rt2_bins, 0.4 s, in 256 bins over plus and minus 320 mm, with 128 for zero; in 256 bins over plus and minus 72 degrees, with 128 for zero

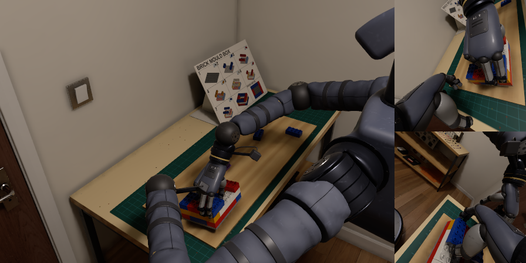R 416 166 94, 0 0 -100, -15 99 0, 58, tips 15 9 124, 24 82 125, 6 82 125, -10 43 56, -22 41 51. L 481 280 106, 0 0 -100, -77 64 0, 76, tips 15 -1 124, 24 -92 126, 6 -92 125, -10 -40 66, -22 -39 60. Camera -77 727 852, 58 -60 -55, -73 -68 -4

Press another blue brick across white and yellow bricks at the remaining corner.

0 125 127 123 129 117 128 142 128 128 128 128 128 128 128 128 128 128 128 128 128 128 128 128 128 128 128 128 128 54 128 128 128 128 128 128 128 128 128 128 128 128 128 128 128
